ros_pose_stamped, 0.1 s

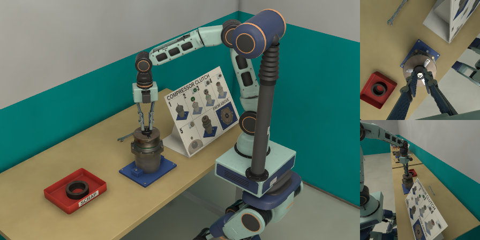R 385 260 231, -1 0 -100, -63 -77 1, 20. Base. Camera -790 1428 1259, 55 -65 -52, -76 -65 1
pose: {position: {x: 0.3852, y: 0.2604, z: 0.2306}, orientation: {x: 0.941, y: -0.337, z: -0.003, w: 0.002}}
gripper: {position: 0.0195}
base: {forward: 0.0000, left: 0.0000, turn_left: 0.000}

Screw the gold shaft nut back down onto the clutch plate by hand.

pose: {position: {x: 0.3854, y: 0.2605, z: 0.2307}, orientation: {x: 0.994, y: -0.112, z: -0.004, w: 0.000}}
base: {forward: 0.0000, left: 0.0001, turn_left: 0.000}
